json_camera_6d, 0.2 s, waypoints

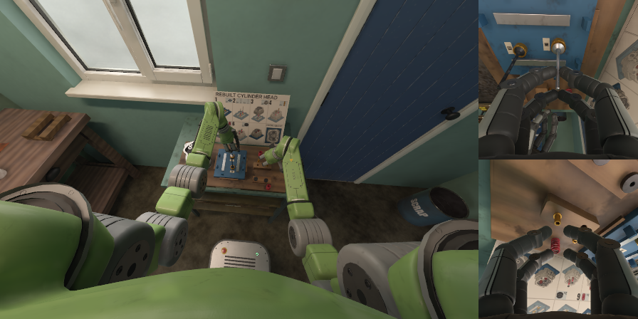R 148 -1 853, -17 18 97, -91 36 -22, 14, tips 18 -15 146, 18 15 147, -18 15 146, -18 -15 146. L -24 -61 848, 31 53 79, 9 -85 53, 1, tips 18 8 146, 18 -9 146, -18 -6 145, -18 6 145. Base. Head 5 58. Camera 813, 0 -53 -85
{"right": {"position": [0.148, -0.001, 0.853], "rotation": [0.387, 0.916, -0.104, -0.907, 0.357, -0.222], "gripper": 0.014, "thumb": [0.018, -0.015, 0.146], "index": [0.018, 0.015, 0.147], "middle": [-0.018, 0.015, 0.146], "ring": [-0.018, -0.015, 0.146]}, "left": {"position": [-0.024, -0.061, 0.848], "rotation": [-0.947, 0.091, 0.309, 0.090, -0.846, 0.526], "gripper": 0.001, "thumb": [0.018, 0.008, 0.146], "index": [0.018, -0.009, 0.146], "middle": [-0.018, -0.006, 0.145], "ring": [-0.018, 0.006, 0.145]}, "base": [0.000, 0.000, 0.000], "head": [0.089, 1.012]}

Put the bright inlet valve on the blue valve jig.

{"right": {"position": [0.148, -0.001, 0.852], "rotation": [0.398, 0.911, -0.106, -0.902, 0.368, -0.226], "gripper": 0.014, "thumb": [0.018, -0.015, 0.146], "index": [0.018, 0.015, 0.147], "middle": [-0.018, 0.014, 0.146], "ring": [-0.018, -0.014, 0.146]}, "left": {"position": [-0.024, -0.060, 0.850], "rotation": [-0.948, 0.081, 0.309, 0.098, -0.845, 0.525], "gripper": 0.000, "thumb": [0.018, 0.004, 0.145], "index": [0.018, -0.003, 0.143], "middle": [-0.018, -0.002, 0.144], "ring": [-0.018, 0.002, 0.144]}, "base": [0.000, 0.001, 0.001], "head": [0.090, 1.012]}
